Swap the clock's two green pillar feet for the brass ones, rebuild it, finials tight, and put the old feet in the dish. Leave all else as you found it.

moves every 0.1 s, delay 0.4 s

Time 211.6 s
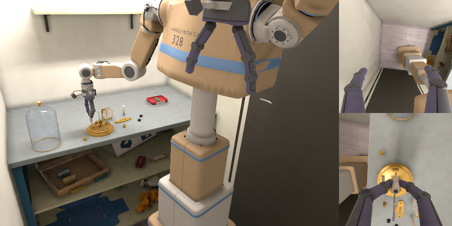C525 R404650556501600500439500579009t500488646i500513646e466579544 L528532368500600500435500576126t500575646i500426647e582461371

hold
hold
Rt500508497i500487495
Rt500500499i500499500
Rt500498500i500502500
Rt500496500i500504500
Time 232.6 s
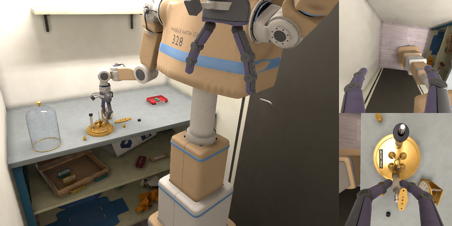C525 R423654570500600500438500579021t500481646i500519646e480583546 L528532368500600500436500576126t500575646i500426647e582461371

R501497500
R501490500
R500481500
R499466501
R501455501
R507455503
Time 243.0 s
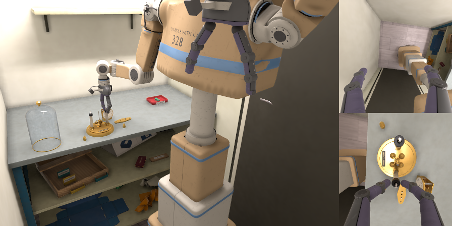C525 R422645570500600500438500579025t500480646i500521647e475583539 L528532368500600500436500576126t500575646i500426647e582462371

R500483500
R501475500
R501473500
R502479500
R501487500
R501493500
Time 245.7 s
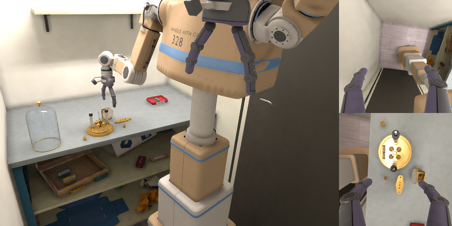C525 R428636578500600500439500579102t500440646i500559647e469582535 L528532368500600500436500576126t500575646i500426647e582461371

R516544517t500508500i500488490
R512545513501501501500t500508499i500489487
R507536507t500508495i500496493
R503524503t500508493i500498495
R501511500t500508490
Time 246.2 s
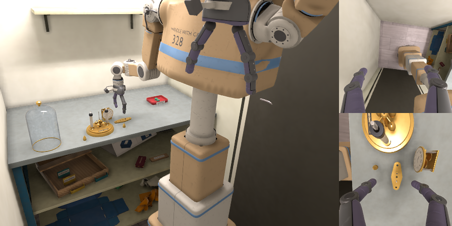C525 R438656592501600499440501580072t500451646i500539642e485581555 L528532368500600500435500576126t500575646i500426647e582461371

Rt500504494i500499498
Rt500503495
Rt500502496
R501499500t500503498i500498499
Rt500502502i500494498
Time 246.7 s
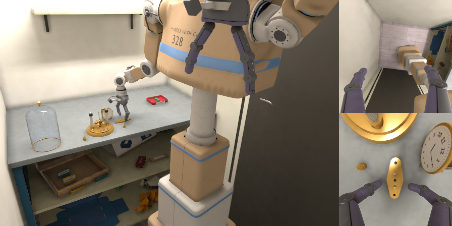C525 R440668594500600500440500580053t500464636i500533633e486579560 L527532368500600500436500576126t500575646i500426647e582461371

R500501500t500501499i500501500
R500506500i500502501
R501510500i500503501
R501513500t500500499
R501512500
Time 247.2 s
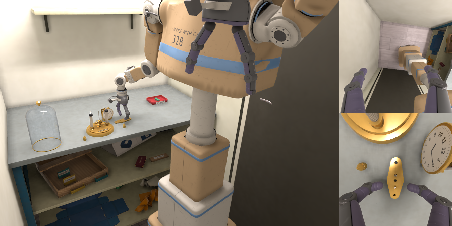C525 R440668594500600500440500580047t500467634i500530631e486579560 L528532368500600500436500576126t500575646i500426647e582461371

R501508500
R501504500
hold
hold
hold
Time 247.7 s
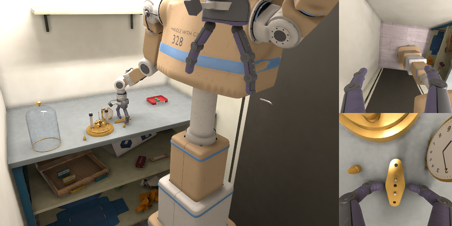C525 R440674594500600500440500580049t500467631i500532631e483578562 L528532368500600500436500576126t500575646i500426647e582461371

Rt500505499i500495500
hold
hold
Rt500507500i500495500
Rt500502500i500495500
hold
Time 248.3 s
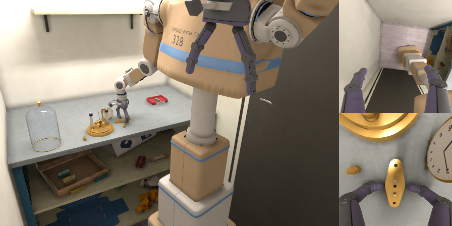C525 R439674595499600500440499580044t500470630i500531630e483578562 L528532368500600500435500576126t500575646i500426647e582462371

Rt500501499i500496499
Rt500508497i500487495
Rt500514494i500479490
Rt500515494i500478489
Rt500516493i500477489
R501496500
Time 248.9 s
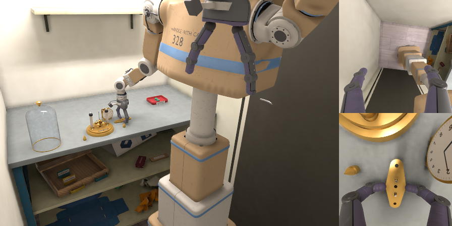C525 R439674594500600500440499580036t500474629i500526629e483578562 L528532368500600500436500576126t500575646i500426647e582461371

R501492500
R501488500
R501486500
R501479499
R500470499
R497459496
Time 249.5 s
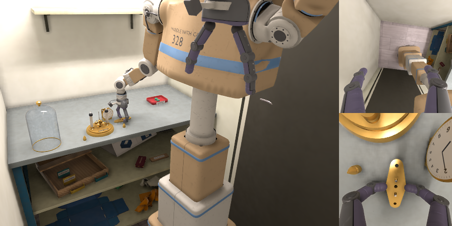C525 R440672594500600500440500580034t500475630i500525629e485578561 L527532368500600500435500576126t500575646i500426647e582461371

R494452494
R489449488
R484454482
R477464475
R471475469
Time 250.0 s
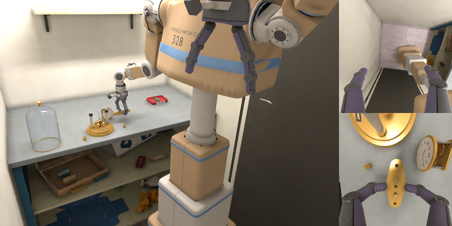C525 R438655593499600500440499580034t500475630i500525630e486581555 L528532368500600500435500576126t500575646i500426647e582461371

R466485463499499499500
R465492461
R467496463
R471498469
R480501479
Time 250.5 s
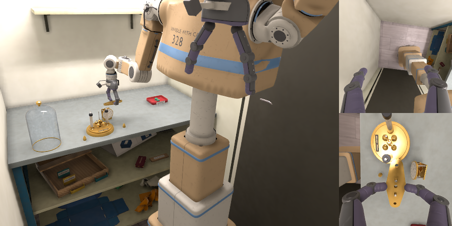C525 R426640579500600500440500580034t500475630i500525630e472582539 L527532368500600500436500576126t500575646i500426647e582461371

R489502488
R496501494
hold
hold
hold
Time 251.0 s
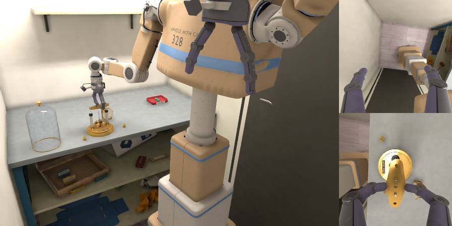C525 R414640564501600500440500580034t500475630i500525630e469581537 L527532368500600500436500576126t500575646i500426647e582461371

R501501500
R502504500
R502505500
R502505500
R501504500
R501502500e499499506
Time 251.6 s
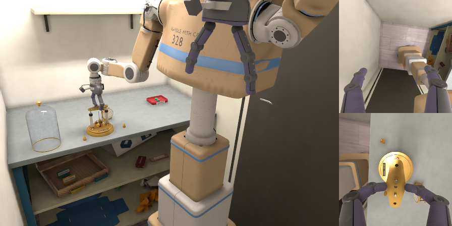C525 R413641563500600500440500580034t500475630i500525630e470582538 L527532368500600500435500576126t500575646i500426647e582461371

R501500500e498499504
hold
hold
hold
R501501500
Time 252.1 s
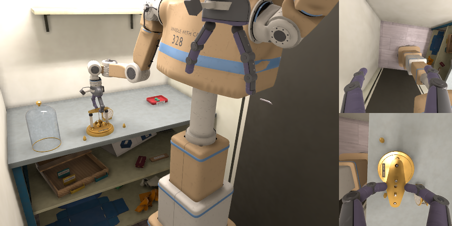C525 R413644563500600500440500580034t500475630i500525630e470581540 L527532368500600500435500576126t500575646i500426647e582461371

R501503500
R502504500
R501503500
hold
hold
hold
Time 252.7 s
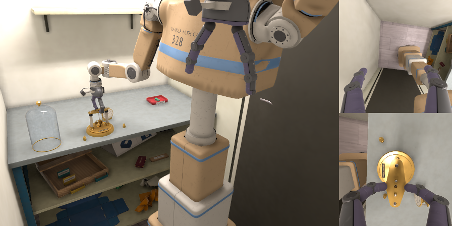C525 R413646563500600500439500580034t500475630i500525630e471582542 L527532368500600500436500576126t500575646i500426647e582461371

hold
Rt500508496i500487495
R501499500t500500501i500499500
Rt500498500i500502500
Rt500496500i500504500
Rt500493500i500506500
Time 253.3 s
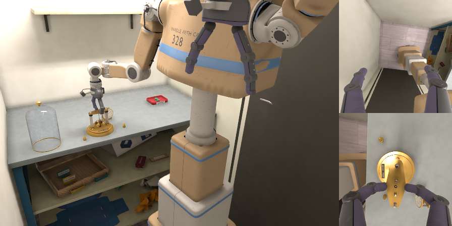C525 R413646563500600500440500580034t500475630i500525630e471581542 L528532368500600500435500576126t500575646i500426647e582461371

Rt500494500i500506501
Rt500497500i500502501
hold
R501496500
R501490500
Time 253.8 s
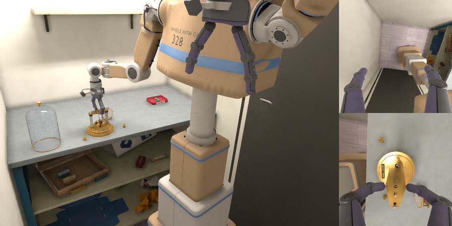C525 R413646563500600500440500580047t500468630i500531630e471581543 L527532368500600500436500576126t500575646i500426647e582461371

R501481500
R501471500
R501469500
R501475500
R501485500
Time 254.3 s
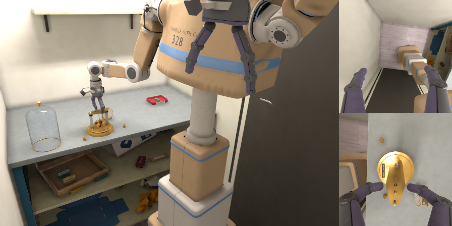C525 R413643563500600500440500580047t500468630i500531631e470582539 L528532368500600500436500576126t500575646i500426647e582461371

R501493500
hold
hold
hold
Rt500499502i500502502
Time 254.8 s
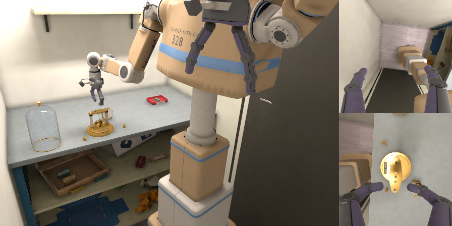C525 R413633563500600500440500580047t500468630i500531631e465580531 L528532368500600500436500576126t500575646i500426647e582461371

Rt500490510i500511510
Rt500477516i500526516
Rt500468513i500531513
Rt500472506i500526506
Rt500481500i500518500
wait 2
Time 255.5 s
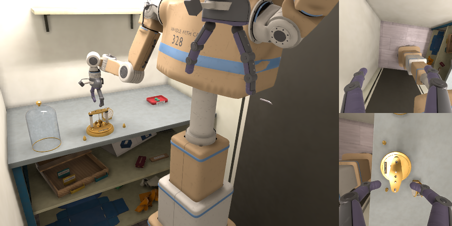C525 R413633563500600500440500580084t500450644i500551645e465580531 L528532368500600500435500576126t500575646i500426647e582461371

hold
R498493495500496500500t500512500i500487500
R495489488500491501500t500513500
R490490480500486501500t500511500i500489500
R487494475500482500500t500507500i500489500
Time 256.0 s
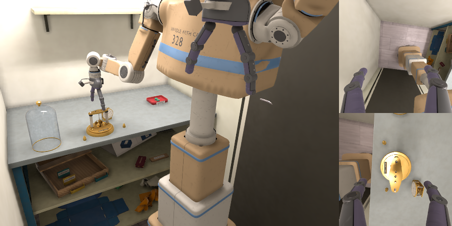C525 R413633563500600500440500580126t500425646i500574646e465580531 L528532368500600500436500576126t500575646i500426647e582461371

R485497472500481500500t500505500i500488500
R485500472500480500500t500505500i500488500
R485506472500481500500t500506500i500489500
R485514472500481500500t500507500i500488500
R486528475499483501500t500508500i500488500
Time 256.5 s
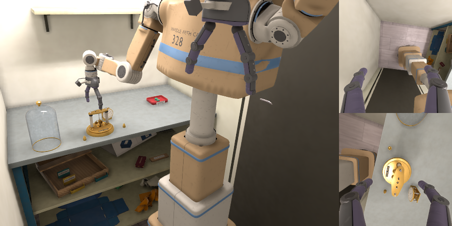C525 R409630554500600500424500565099t500441647i500557647e462579526 L528532368500600500436500576126t500575646i500426647e582461371

R489542478499485501500t500508500i500488500
R494551485499490500500t500508500i500488500
R499552492499494500500t500508500i500488500
R500541499t500508500i500489500
R500528501499499502500t500511500i500494500
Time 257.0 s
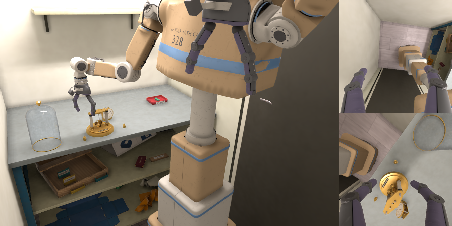C525 R401639539500600501407500536070t500452647i500539647e461578536 L528532368500600500436500576126t500575646i500426647e582461371

R500513501t500512500i500496500
Rt500513500
R501499501t500504499i500493499
Rt500511496i500482494
Rt500503500i500501500
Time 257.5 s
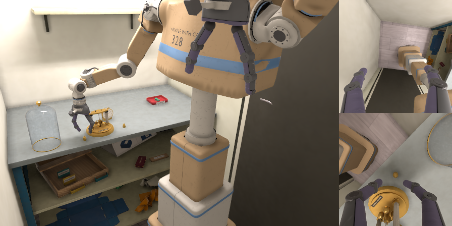C525 R400660536501600500404501528042t500466647i500524647e458575545 L527532368500600500436500576126t500575646i500426647e582461371

R501499500i500506501
R501503499
R501509499i500504501
R501515500
R502517500
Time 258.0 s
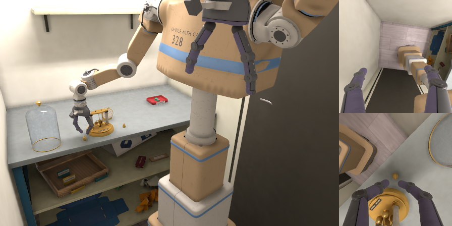C525 R400661536500600500404500528021t500479645i500516645e458575545 L528532368500600500436500576126t500575646i500426647e582461371

R502513501
R501507501
hold
hold
hold
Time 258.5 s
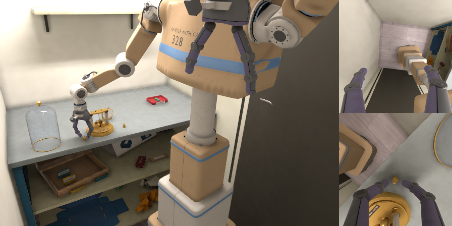C525 R400668536500600500404500528028t500477646i500522647e455574543 L527532368500600500436500576126t500575646i500426647e582461371

hold
hold
R502499499
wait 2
R501498500
hold
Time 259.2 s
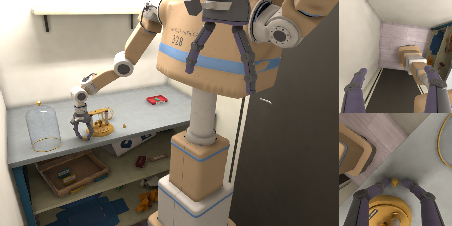C525 R400669536500600500404500528028t500477646i500522647e454574543 L528532368500600500435500576126t500575646i500426647e582461371

Rt500506500i500495500
hold
Rt500506500i500495500
Rt500506500i500495500
Rt500506500i500495500
Rt500501500i500498500
Rt500505497i500493497
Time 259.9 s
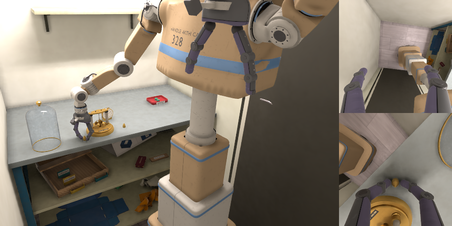C525 R400669536500600500404500528018t500483646i500518647e454574543 L528532368500600500436500576126t500575646i500426647e582461371

Rt500509495i500486494
R501497500t500513494i500482492
R501489499t500512495
R502478499500499500500
R502463500500495500500
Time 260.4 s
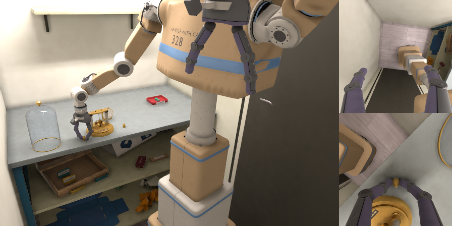C525 R400669536500600500404500528012t500486646i500515646e454574543 L528532368500600500436500576126t500575646i500426647e582461371

R502450502500489500500
R502443505500478500500
R503445508500466499500e492500480
R502454511500456499500e487499469
R503464511500449499500e486497464
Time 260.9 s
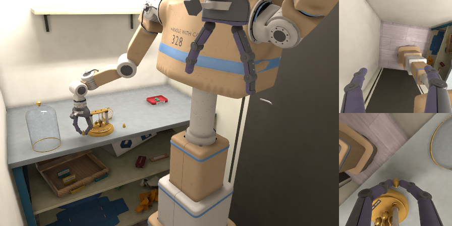C525 R400656536499600500402499521011t500487646i500515646e459576545 L528532368500600500435500576126t500575646i500426647e582461371

R505474511501446499500e489497470
R505481510501445499500e493497479
R505487511500444499500e497499488
R505491511500444499500e501500495
R505494511501446500500e503502500
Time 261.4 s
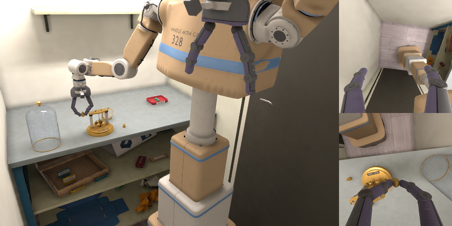C525 R401635541499600500415499448011t500487646i500515646e456576531 L527532368500600500436500576126t500575646i500426647e582461371

R504496511501446500500e504502503
R504497511500444500500e505503505
R504497511500444500500e505502505
R504497512500444500500e505502505
R505498512500445500500e504502505
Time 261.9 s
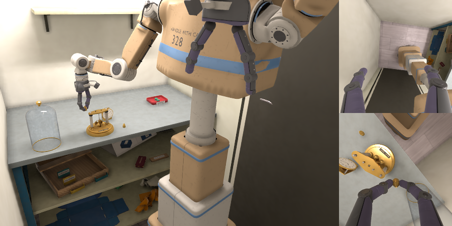C525 R402631547500600500496500400011t500487646i500515646e457577528 L528532368500600500436500576126t500575646i500426647e582462371

R505498512500446501500e502501505
R504499511500446501500e501500505
R504500510501452500500e499500506
R503500508501461500500e500500505
R503499505500476500500e501500503
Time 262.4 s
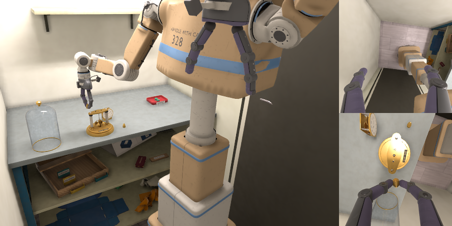C525 R404631553500600500581500441011t500487646i500515646e459577531 L528532368500600500435500576126t500575646i500426647e582461371

R502499502
hold
hold
R501508501
R501517501
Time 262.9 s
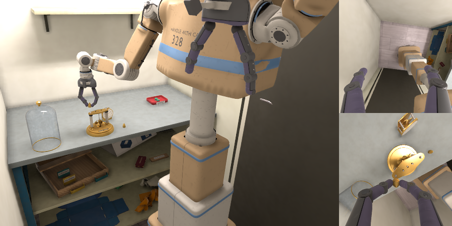C525 R404632557500600500600500494011t500487646i500515646e459578533 L527532368500600500435500576126t500575646i500426647e582461371

R501517502
R502510501
R501505500
R501503499
R501501500
